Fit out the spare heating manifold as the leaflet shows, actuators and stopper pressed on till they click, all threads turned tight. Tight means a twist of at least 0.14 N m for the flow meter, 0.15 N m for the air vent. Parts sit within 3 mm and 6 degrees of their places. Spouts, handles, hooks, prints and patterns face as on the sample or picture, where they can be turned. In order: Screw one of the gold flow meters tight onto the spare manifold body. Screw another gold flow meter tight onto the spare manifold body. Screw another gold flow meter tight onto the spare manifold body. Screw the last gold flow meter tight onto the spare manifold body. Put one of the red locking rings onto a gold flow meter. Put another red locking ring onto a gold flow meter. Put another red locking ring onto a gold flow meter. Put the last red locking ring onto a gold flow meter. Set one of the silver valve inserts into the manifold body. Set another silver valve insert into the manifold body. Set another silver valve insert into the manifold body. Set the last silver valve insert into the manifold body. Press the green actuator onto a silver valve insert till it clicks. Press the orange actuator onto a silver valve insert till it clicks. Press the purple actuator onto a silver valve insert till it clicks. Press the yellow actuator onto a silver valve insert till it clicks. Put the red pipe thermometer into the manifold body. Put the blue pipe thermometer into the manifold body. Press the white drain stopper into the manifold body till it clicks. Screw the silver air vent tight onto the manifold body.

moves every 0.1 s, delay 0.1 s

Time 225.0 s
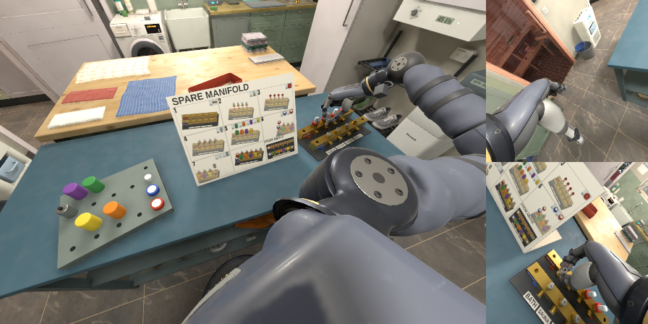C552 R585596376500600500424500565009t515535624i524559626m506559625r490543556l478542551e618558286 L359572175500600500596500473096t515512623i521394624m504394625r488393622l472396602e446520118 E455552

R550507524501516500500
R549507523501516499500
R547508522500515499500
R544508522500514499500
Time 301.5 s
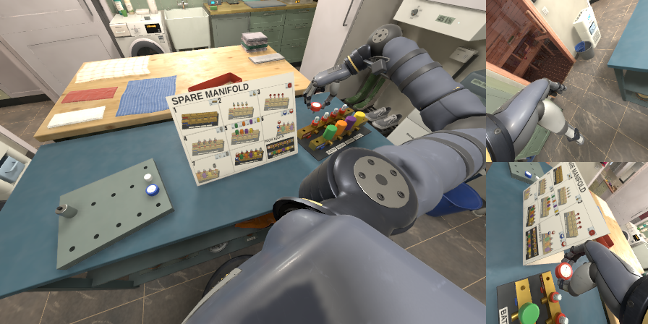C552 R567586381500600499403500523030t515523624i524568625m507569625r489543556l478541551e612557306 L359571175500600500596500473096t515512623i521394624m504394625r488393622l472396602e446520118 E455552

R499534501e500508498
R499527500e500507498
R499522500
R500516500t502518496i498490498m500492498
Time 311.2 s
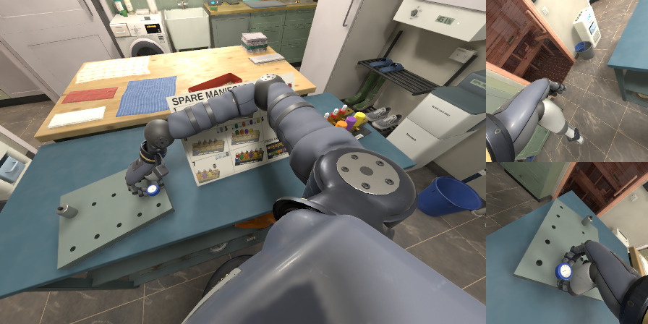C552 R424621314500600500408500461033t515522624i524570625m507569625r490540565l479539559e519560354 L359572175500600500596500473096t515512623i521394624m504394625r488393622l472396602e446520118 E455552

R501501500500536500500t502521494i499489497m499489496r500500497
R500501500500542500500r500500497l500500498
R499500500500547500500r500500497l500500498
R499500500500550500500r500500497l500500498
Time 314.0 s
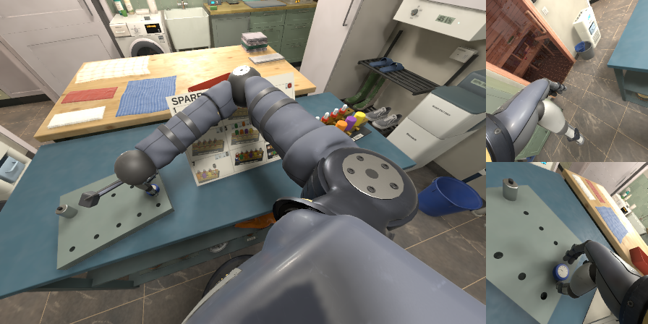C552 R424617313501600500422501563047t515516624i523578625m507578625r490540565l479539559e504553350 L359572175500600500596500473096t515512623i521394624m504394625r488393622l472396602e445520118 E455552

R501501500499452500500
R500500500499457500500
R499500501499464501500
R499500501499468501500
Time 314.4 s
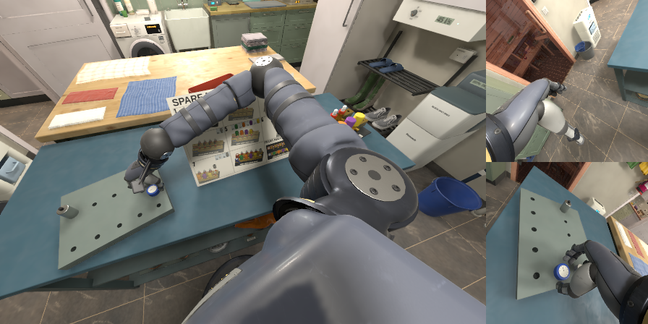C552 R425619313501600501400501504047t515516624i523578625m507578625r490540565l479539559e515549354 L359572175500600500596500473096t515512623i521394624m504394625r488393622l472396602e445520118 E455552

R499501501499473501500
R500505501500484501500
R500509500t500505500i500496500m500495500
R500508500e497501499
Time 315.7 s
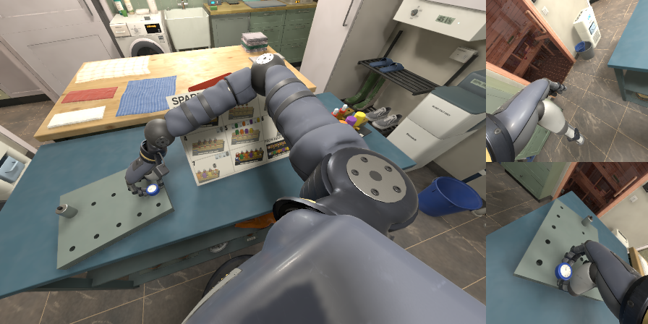C552 R424621314500600500408500460032t515522624i523570625m506570625r490540565l479539559e516548354 L359572175500600500596500473096t515512623i521394624m504394625r488393622l472396602e446520119 E455552

R501484500i500493498r500500497l501501497
R506475501i499492498m500491497r500500497
R516469503500501500500t501516496i499492498r500500497l500500498
R532470508500503500500t501517496m499490497r500500497l500500498
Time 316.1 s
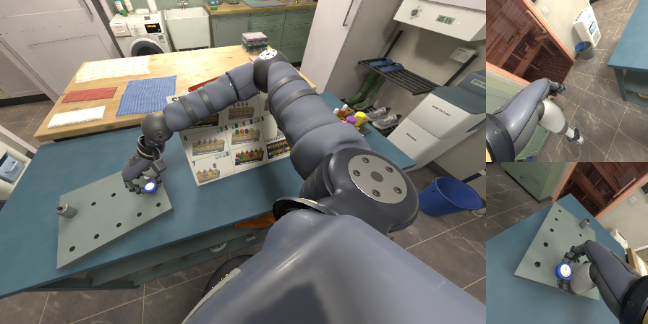C552 R426614314500600500408500460031t515523624i524570625m507570625r491540561l479540555e518545355 L359572175500600500596500473096t515512623i521394624m504394625r487393622l472396602e446520118 E455552

R544474511500504500500t501518495i499491498l500500498e548486504
R550478513500504500500t502521494i499490497m500489496r499501498l500501498e555489501
R552481513499503499500e560495498
R552483513499503499500r500501499l500501499e560499493
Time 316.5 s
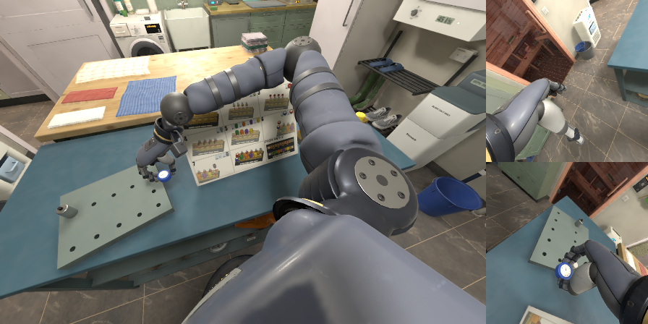C552 R442603318499600501406500465031t515524624i524569625m506569625r490540558l479540552e537540356 L359572175500600500596500473096t515512623i521394624m504394625r487393622l472396602e446520118 E455552

R552483513500503499500t501521494r500501499l500501499
R553485514500503499500
R553486515500503499500
R553488516500503500500r500501499
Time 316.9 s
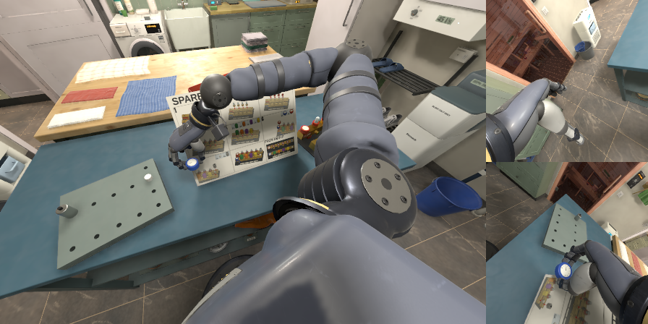C552 R465596324500600500405500469031t515524624i524569625m506569625r490541557l478542551e565542351 L359572175500600500596500473096t515512623i521394624m504394625r487393622l472396602e446520118 E455552

R553491518
R552494520500501499500
R550498520500502499500
R544499517500506499500
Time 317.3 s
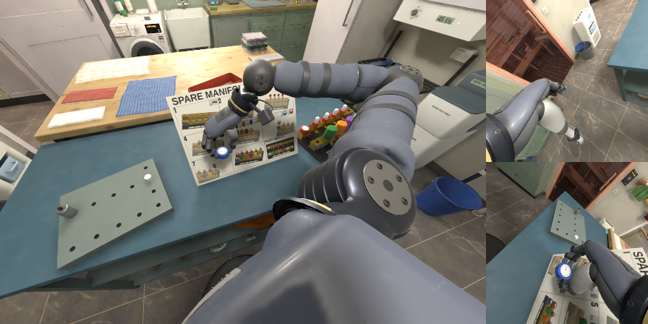C552 R487592331499600500404499472031t515524624i524569625m506569625r490542556l478542551e589550338 L359572175500600500596500473096t515512623i521394624m504394625r488393622l472396602e445520118 E455552

R540500514499510499500
R540499512499514499500e528522462
R544499513500517499500
R548501515500516499500
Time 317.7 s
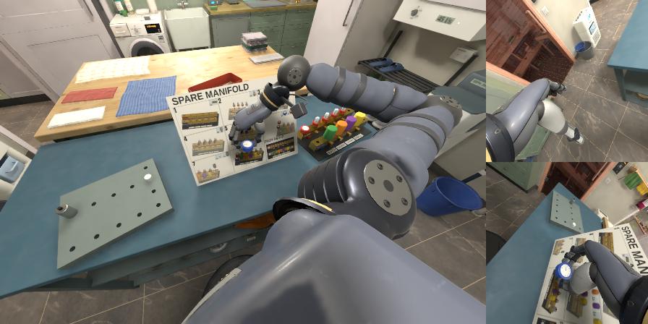C552 R506592338500600500401499486031t515524624i524569625m506569625r490542556l478542551e604559321 L359572175500600500596500473096t515512623i521394624m504394625r487393622l472396602e446520118 E455552

R552504518500513499500
R552506520500511500500e514518458
R551508521500510500500e510516463
R550509522500510499500e507512469
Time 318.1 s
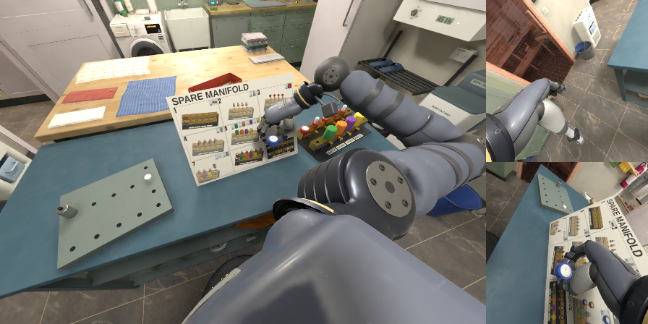C552 R528593345499600500400499507031t515524624i524569625m506569625r490542556l478542551e613567302 L359572175500600500596500473096t515512623i521394624m504394625r488393622l472396602e445520119 E455552

R551510522500509499500e504509475
R550510522500509499500e504506478
R549511522500508499500e503504483
R547512521501508499500e501503489
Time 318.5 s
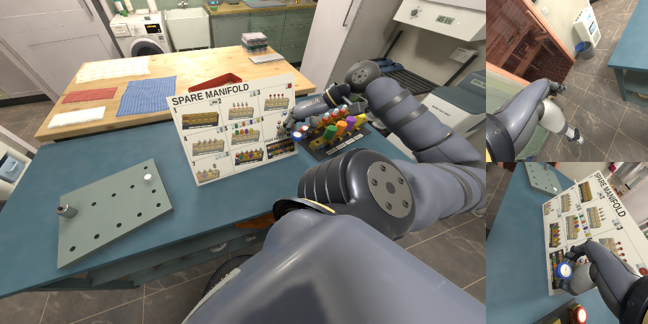C552 R550597355499600500402500521031t515524624i524569625m506569625r490542556l478542551e615572290 L359572175500600500596500473096t515512623i521394624m504394625r488393622l472396602e446520118 E455552

R544512520500507499500e501502492
R538511517500506500500e500502496
R531512514500505500500e500502497
R523512511501504499500e500501499
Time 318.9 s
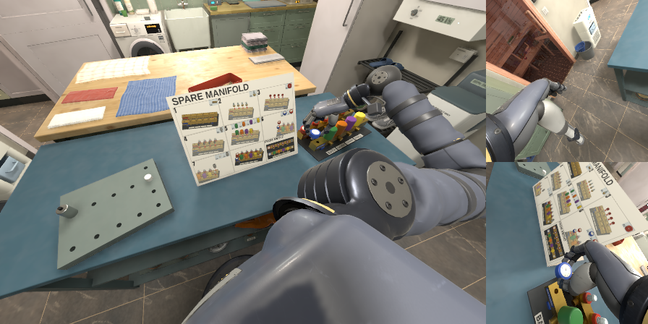C552 R569602363499600500405499531031t515524624i524569625m506569625r490542556l478542551e615573286 L359572175500600500596500473096t515512623i521394624m504394625r487393622l472396602e446520118 E455552

R515512508501503499500e499503500
R507511504
R502508501
R500505500
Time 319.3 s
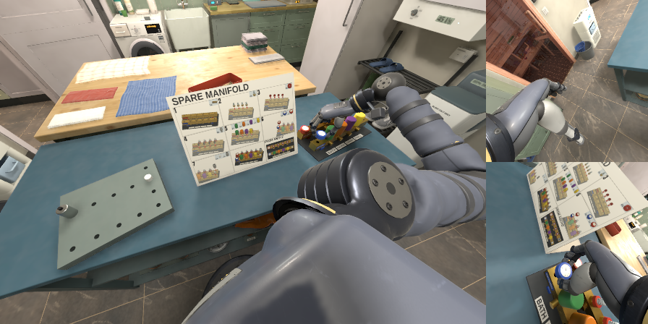C552 R576608367500600500407500536031t515524624i524569625m506569625r490542556l478542551e615574286 L359572175500600500596500473096t515512623i521394624m504394625r487393622l472396602e446520118 E455552

hold
R500501500
hold
hold
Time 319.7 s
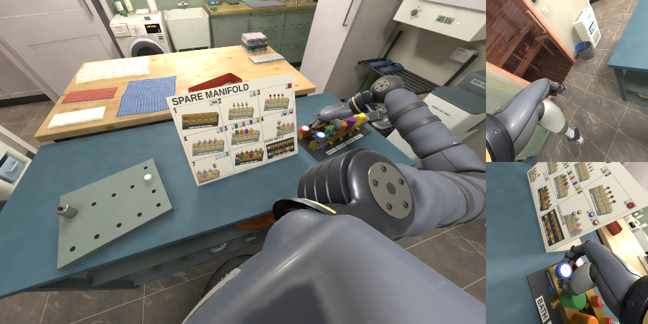C552 R576609367500600500407500536031t515524624i524569625m506569625r490542556l478542551e615575285 L359572175500600500596500473096t515512623i521394624m504394625r487393622l472396602e446520118 E455552

R500500499
R501502499
R501503499
R500504500
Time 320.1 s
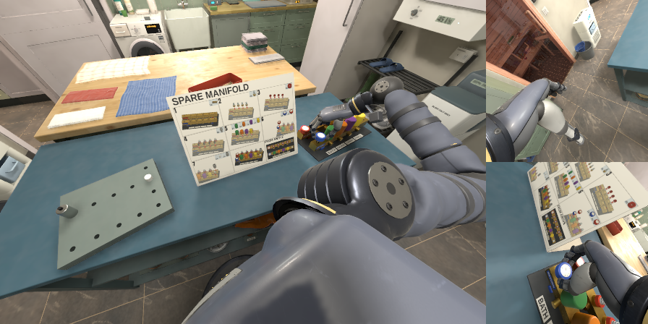C552 R576610366500600500407500536031t515524624i524569625m506569625r490542556l478542551e615575285 L359572175500600500596500473096t515512623i521394624m504394625r487393622l472396602e446520118 E455552

R500505500
R500506500
hold
hold
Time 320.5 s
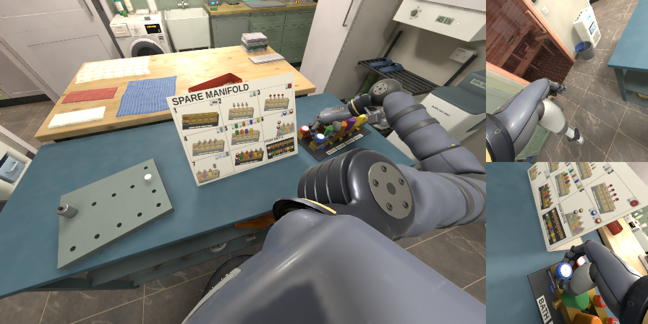C552 R576611367500600501407500536031t515523624i524569625m506569625r490542556l478542551e615575285 L359572175500600500596500473096t515512623i521394624m504394625r488393622l472396602e446520119 E455552

hold
R501507500t502525493i498489498m500488496r499501500
R501510500t502528491i498488497m500487495
R501510499i498487497
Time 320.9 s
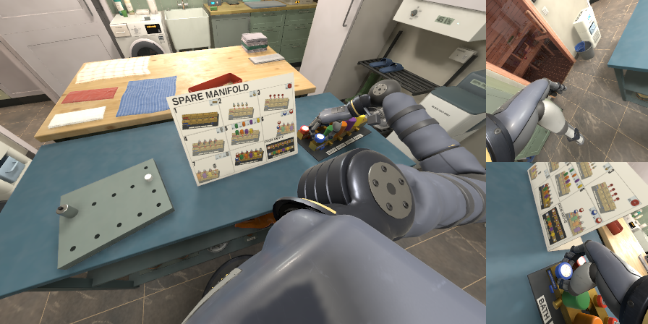C552 R576612367500600501407500536030t515523624i524569625m506569625r490542556l478542551e615575285 L359572175500600500596500473096t515512623i521394624m504394625r488393622l472396602e446520119 E455552

hold
hold
hold
R501504501t501515497i499493499m500493498
R501501501t500500501i500499500m500499500
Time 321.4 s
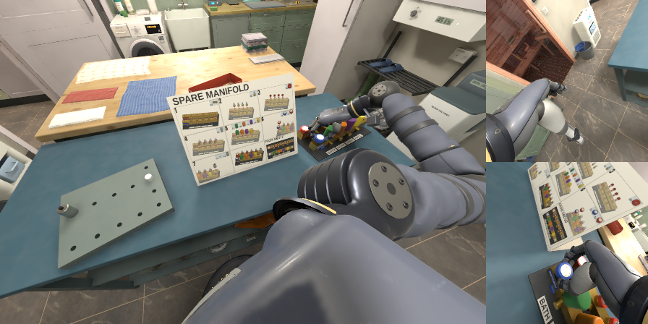C552 R576612367500600501407499536030t514524624i523569625m507569624r489543556l478542551e615575285 L359572175500600500596500473096t515512623i521394624m504394625r487393622l472396602e446520119 E455552

R501501501t500498500i500501500m500501500
R501499500t500498500i500503500m500503500
R501492500t500497499i500504500m500504500
R502486500i500504500
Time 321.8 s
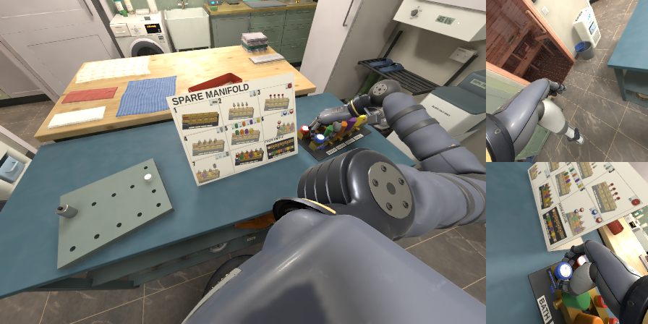C552 R576612366500600500407500536035t515521625i524571625m507571625r489543556l478542551e615575285 L359572175500600500596500473096t515512623i521394624m504394625r488393622l472396602e446520118 E455552

R501489499t500497500i500502500m500502500r500500501l500500501
Ri500501500m500502500r500498503l500500503
Rt500499500i500501500r501497504l500499503
Rt501505500i500496500m500496500r500498509l501497507
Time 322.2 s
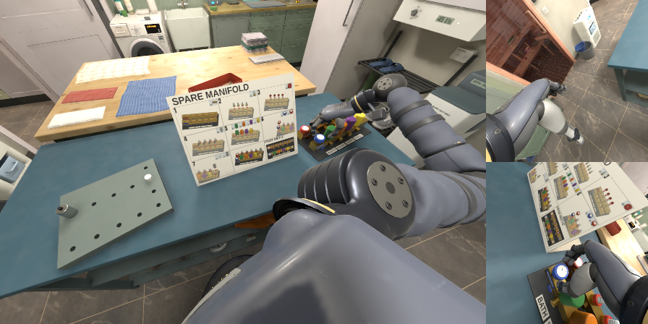C552 R577608366500600500407500536042t514518624i524574625m507574625r490542558l478542552e615574285 L359572175500600500596500473096t515512623i521394624m504394625r488393622l472396602e446520118 E455552

Rt501512500i500488500m500489500l501498506
Rt500512500i500488500m500489500
Rt500510500i500495500m499494500
Rt500503500i500496500m499495500
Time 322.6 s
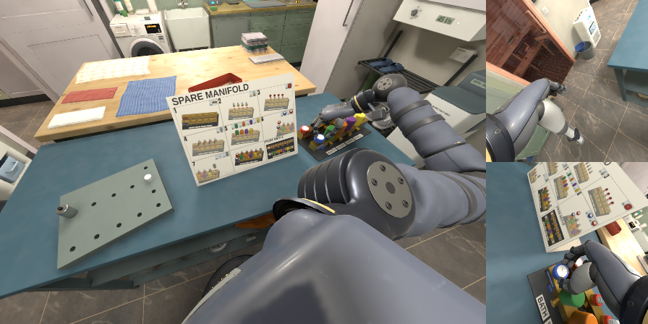C552 R577608366500600500407500536027t515525624i524567626m507567625r490540566l479539559e615574285 L359572175500600500596500473096t515512623i521394624m504394625r488393622l472396602e446520118 E455552

Rt500503500
Rt500502499i499497499m500499499r500500499
Rt501511497i499494498m500495498r500500497l500500498
Rt500502500i500498500m500499500r501500500l501500500
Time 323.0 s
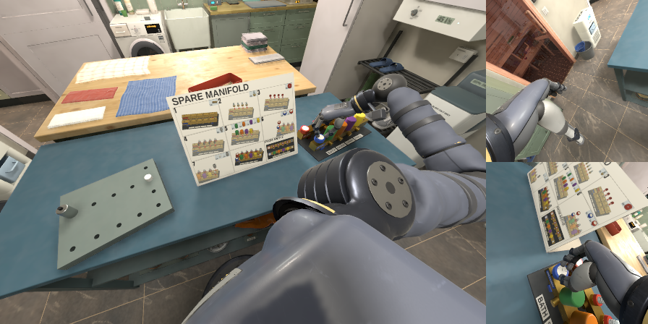C552 R577608366500600500407500536014t515532624i524561625m506561625r490540566l479539560e615574285 L359572175500600500596500473096t515512623i521394624m504394625r487393622l472396602e446520118 E455552

R500504500t500506499i500497500m500497500r500500499l500500499
R501508500t501510497i499495499m500495499r500500497l501500497
R502510500t500496501i500503501m500502501r500500501l500500501
R503513500t499492502i501505501
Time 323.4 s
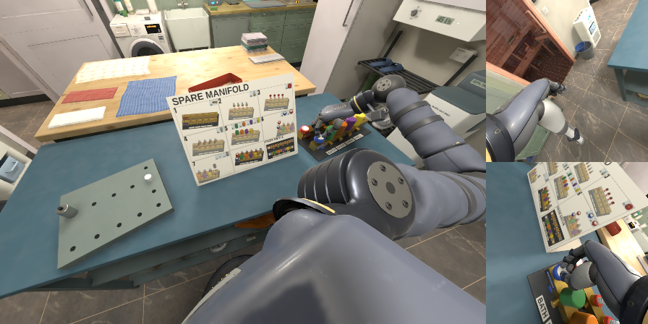C552 R577608366500600501407500535004t516539623i523557625m506558624r490540565l479539558e615574285 L359572175500600500596500473096t515512623i521394624m504394625r487393622l472396602e446520119 E455552

R504515500t499490503i501508502m500506502r500500502l500500502
R504517500t499489503i501508502r500500501
R503519501t499488503i501508502m501506503e498507499
R503520501t499488503i501508502m501506503
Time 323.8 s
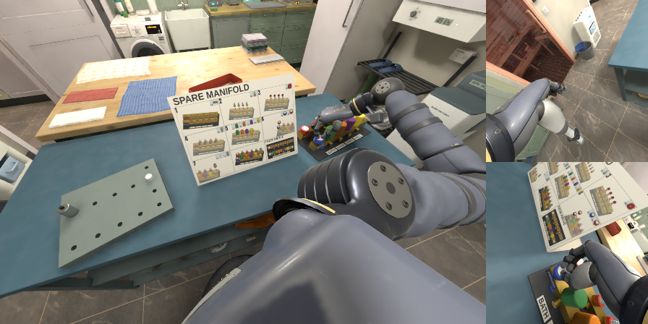C552 R577610367499600502407499536002t516540622i523557624m506558623r490540566l479539559e615574285 L359572175500600500596500473096t515512623i521394624m504394625r487393622l472396602e446520119 E455552

R503518501t498488503i502508502
R503514501t498489503m501506504
R502509501t498488503i502507503m501506504
R501504502t498482502i501513502m500512503
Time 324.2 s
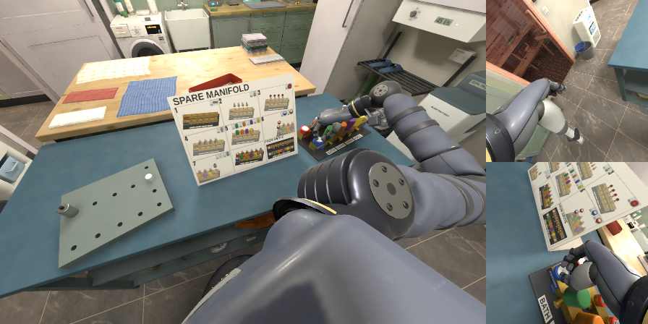C552 R577612367499600502407499536008t516536623i523560624m506559624r490540566l479539559e615576285 L359573175500600500596500473096t515512623i521394624m504394625r488393622l472396602e446520119 E455552

R500499502t499477500i502522501m500522502
R498493501i502528499m500528500
R498490500t501495499i499512499m500522499
R499491500i498499499m500502498
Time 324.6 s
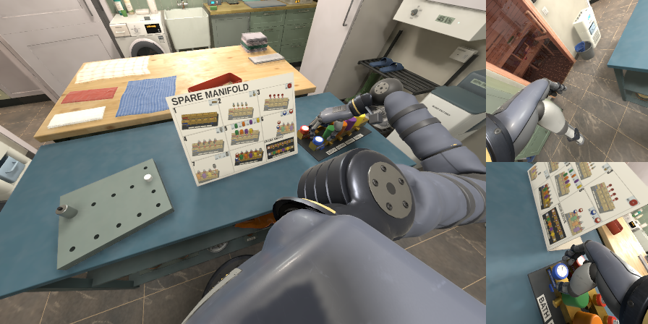C552 R576610366500600500407500536054t514513625i526582626m507580627r490540566l479539559e615574284 L358572175500600500596500473096t515512623i521394624m504394625r488393622l472396602e445520118 E455552

R500495500t501503500i498493500m500493500
Rm500492500
Rt500501500m500496500
Ri500499500
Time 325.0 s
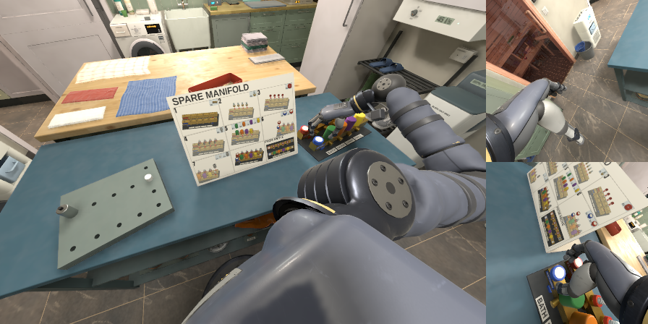C552 R576608366500600500407500536053t515514625i524581625m507582625r490540566l479539559e615574285 L359572175500600500596500473096t515512623i521394624m504394625r487393622l472396602e446520119 E455552

R499499500t500503500i500496500m500496500
R499493500t500504500i500495500m500495500
R498487499500499500500t500504500i500495500m500495500
R490480496t500504500i500495500m500495500
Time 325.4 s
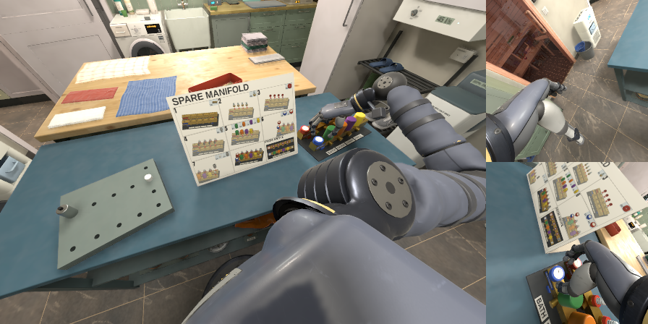C552 R576607366500600500407500536045t515517625i523577625m507577625r490540566l479539559e615573285 L359572175500600500596500473096t515512623i521394624m504394625r487393622l472396602e446520118 E455552

R479476492500499500500t500504500i500495500m500495500e500497504
R466475487500498500500t500501500i500499500m500499500e500497505
R457477484500497500500t500508498i500496499m500496499r500500499e500496507
R452481482499496500500t500502500i500499500m500499500r500501500e499495512
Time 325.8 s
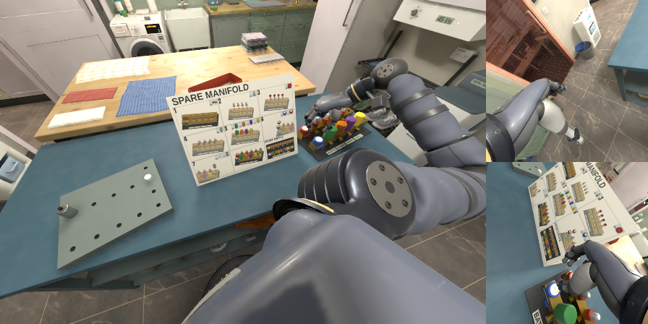C552 R565596362500600501406500533036t515521625i523571625m507572625r490540566l479539559e615571287 L359572175500600500596500473096t515512623i521394624m504394625r488393622l472396602e446520118 E455552

R450484482499496500500t500506499i500497499m500497499r500500499e498495516
R450486483500497501500t500498500i500501500m500501500r500500501
R449487483500497501500
R448491484500496500500
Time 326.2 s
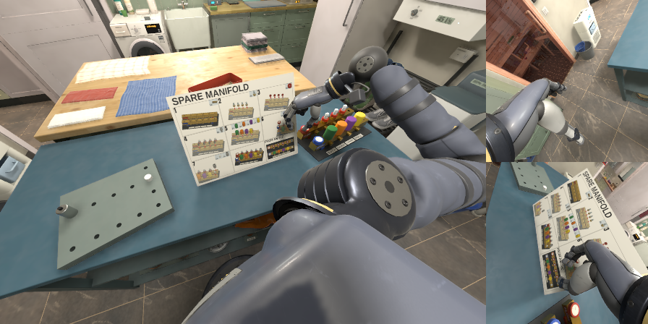C552 R544589354500600500404500528030t515525624i523569625m507570625r490540566l479539559e615569293 L359572175500600500596500473096t515512623i521394624m504394625r487393622l472396602e446520118 E455552

R446494485500496500500t500499501e491489534
R446496486499496501500e487489538
R446497487500497501500r500500499e483485541
R446497487500497501500
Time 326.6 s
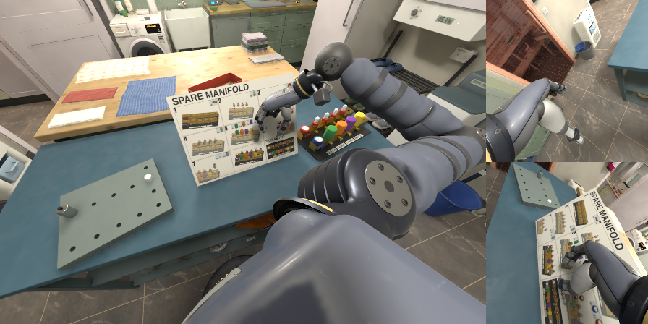C552 R520586348501600500403501522033t515523625i523570625m507571625r490540567l479539559e611564307 L359572175500600500596500473096t515512623i521394624m504394625r488393622l472396602e446520118 E455552

R446496485
R447497485500498501500
R447498484
R447498483
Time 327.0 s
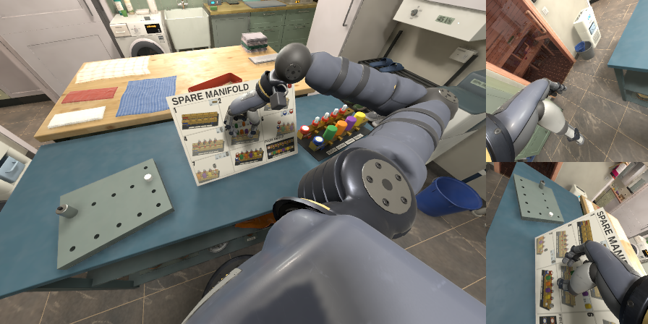C552 R497585342500600500402500519033t515523625i523570625m507571625r490540566l479539559e600554327 L359572175500600500596500473096t515512623i521394624m504394625r488393622l472396602e446520118 E455552

R447498481
R448498479500502500500e447477537
R449498478500503500500
R449500480500503501500
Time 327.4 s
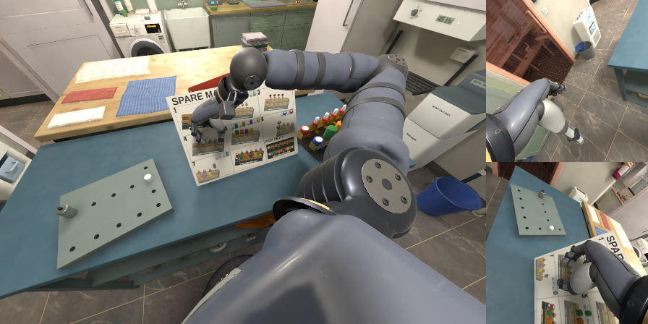C552 R474584333501600500402501520033t515523625i523570625m507571625r490540566l479539559e579545345 L359572175500600500596500473096t515512623i521394624m504394625r488393622l472396602e446520118 E455552

R448504482500504501500
R447508487500505501500
R447513491500505500500
R448518495500504500500e442498506
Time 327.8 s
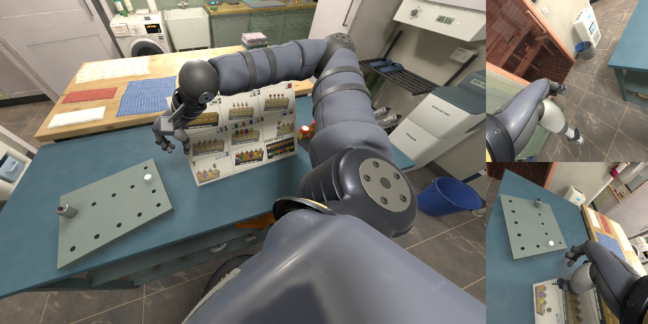C552 R451587326500600500403500526033t515523625i523570625m507571625r490540566l479539559e552539354 L359572175500600500596500473096t515512623i521394624m504394625r488393622l472396602e446520118 E455552

R449521498500504501500e445501501
R453523500500505501500
R457523501501505501500
R463523502501504500500
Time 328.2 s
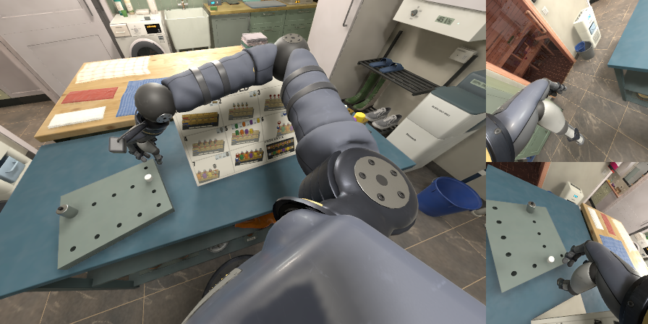C552 R430596325500600500405501532033t515523625i523570625m507571625r490540566l479539559e527539355 L359572175500600500596500473096t515512623i521394624m504394625r488393622l472396602e446520118 E455552

R470522503500503500500
R479520503
R486517502500501501500
R493513502
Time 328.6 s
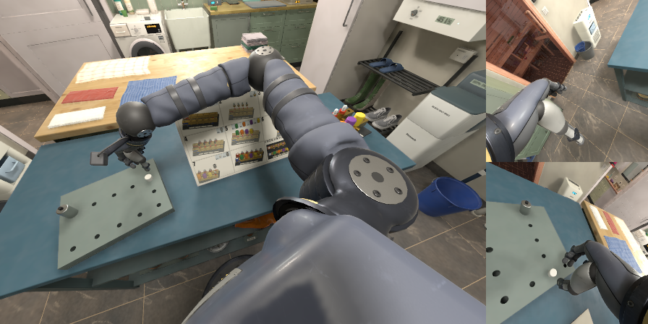C552 R418605326501600500407501536033t515523625i523570625m507571625r490540566l479539559e513544353 L359572175500600500596500473096t515512623i521394624m504394625r487393622l472396602e446520118 E455552

R499510501
R501505500
R501502500
hold
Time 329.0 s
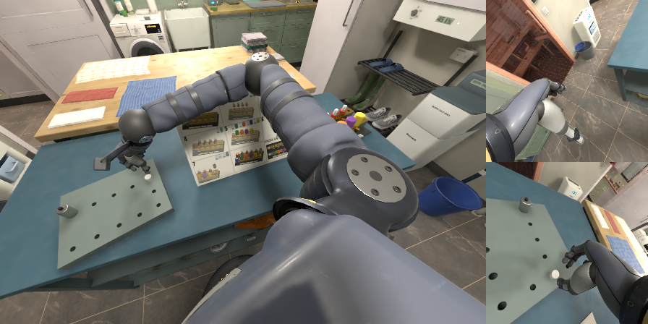C552 R417608326500600500407500536033t515523625i523570625m507571625r490540566l479539559e511547353 L359572175500600500596500473096t515512623i521394624m504394625r488393622l472396602e446520118 E455552

hold
R500504500
R500509500
R500515500e497504499
R500519501
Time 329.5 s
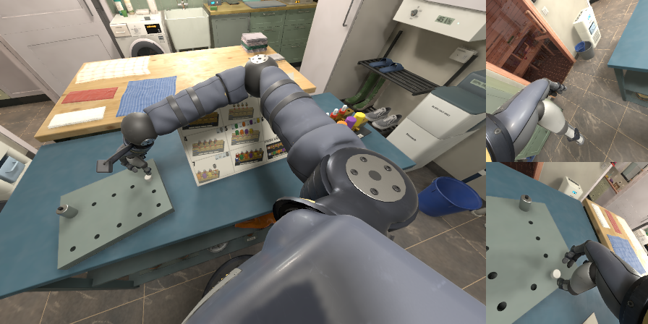C552 R417611326500600500407500536033t515523625i523570625m507571625r490540566l479539559e511548353 L359572175500600500596500473096t515512623i521394624m504394625r487393622l472396602e446520118 E455552

R499518500
R500515500t500505500i500497501m500497501
R500511500t500506500m500496501
R500507500t500506500i500495500m500495500
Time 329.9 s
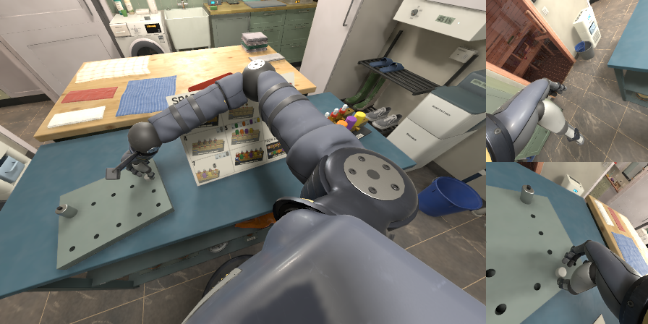C552 R416618326500600500407500536029t515525625i523569626m507569626r490540566l479539559e510551353 L359571175500600500596500473096t515512623i521394624m504394625r487393622l472396602e446520118 E455552

R500504500t500506500i500494500m500494500
R500502500t500505500i500494500m500494500
Rt500500499i500494500m500494500
Rt500502499i500498499m500499499
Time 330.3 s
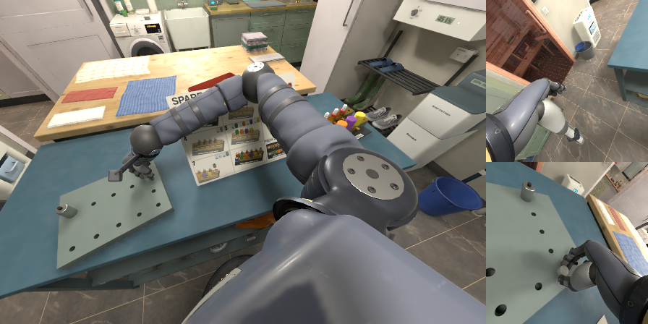C552 R416619326500600500407500536018t515530625i524563626m507563626r490540566l479539559e510553353 L359571175500600500596500473096t515512623i521394624m504394625r487393622l472396602e446520119 E455552

Rt501510497i499496498m500497498r500500499
Rt502519495i499494498m499495497r500500497l500500497
R501499500t502521493i499491497m499492496l501500497
R501493500i499490497r500500497
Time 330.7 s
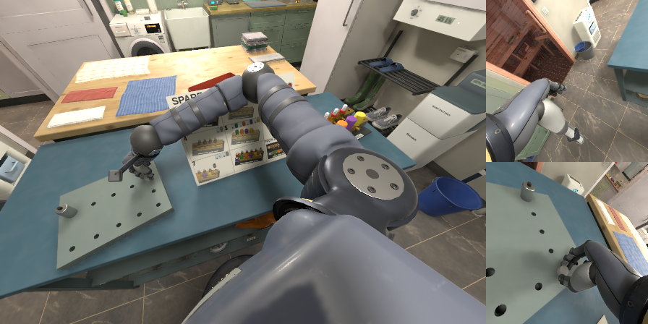C552 R416620326500600500407500536016t515532624i524563626m506562625r490540564l479539558e510553353 L359571175500600500596500473096t515512623i521394624m504394625r488393622l472396602e446520118 E455552

R501486500t501518494r500500497l501501498
R505477499m500492497l500500498
R512469498500499500500r500500497l500500498
R524464498500498500500t502518494l500500498e523477505
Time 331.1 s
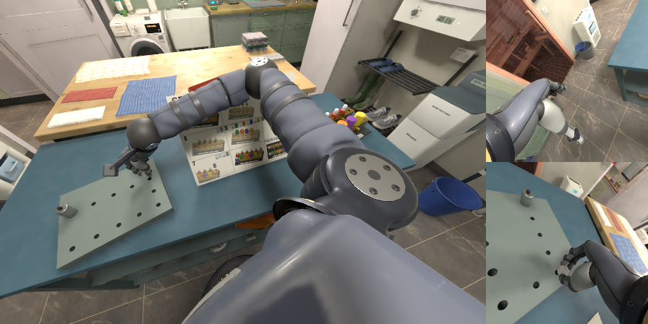C552 R417614326500600500407500536015t515532624i524562626m506562625r490540561l479540555e512550353 L359571175500600500596500473096t515512623i521394624m504394625r487393622l472396602e446520118 E455552

R535462497500496500500r500501497l500501498
R542464498500495500500
R545466499500494499500
R547468501500492499500i498489496r499501499l500501499
